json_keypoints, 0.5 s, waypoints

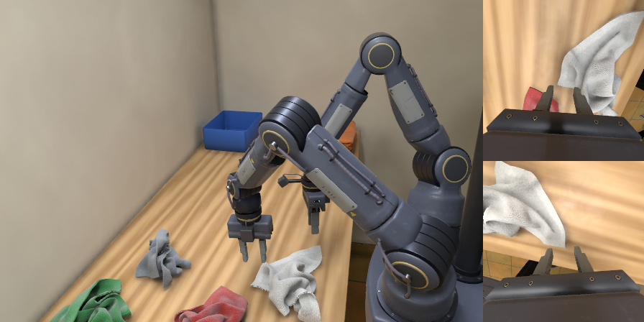R 373 -101 98, -3 6 -100, 49 -87 -7, 42. L 472 92 89, -7 -2 -100, -97 -24 7, 39. Base. Camera 29 935 809, 44 -80 -41, -89 -46 -5
{"right": {"points": [377.0, -108.1, 217.6, 357.7, -74.4, 99.9, 388.0, -128.4, 95.8]}, "left": {"points": [480.4, 94.2, 208.8, 443.3, 85.2, 91.3, 500.4, 99.5, 86.9]}, "base": [0.0, 0.0, 0.000]}

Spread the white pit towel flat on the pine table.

{"right": {"points": [375.1, -106.2, 134.5, 354.7, -73.2, 16.8, 387.0, -126.1, 12.7]}, "left": {"points": [477.5, 96.9, 134.4, 439.3, 91.2, 17.0, 497.4, 100.3, 12.5]}, "base": [-0.1, 0.2, 0.000]}
